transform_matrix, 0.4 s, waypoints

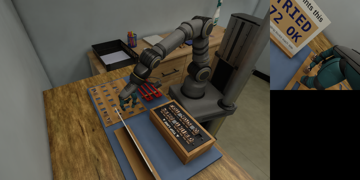R 517 176 79, -1 0 -100, 98 22 -1, 10, tips 19 20 105, 18 58 106, 5 28 69. Base. Camera 601 609 550, -19 -73 -65, -96 27 -1
matrix: -0.216 0.976 -0.008 0.517 0.976 0.216 -0.002 0.176 0.000 -0.008 -1.000 0.079; gripper: 0.010; thumb: 0.019 0.020 0.105; index: 0.018 0.058 0.106; middle: 0.005 0.028 0.069
base: 0.000 0.000 0.000

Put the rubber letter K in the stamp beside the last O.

matrix: -0.203 0.979 -0.002 0.555 0.979 0.203 0.002 0.170 0.002 -0.001 -1.000 0.058; index: 0.017 0.057 0.106
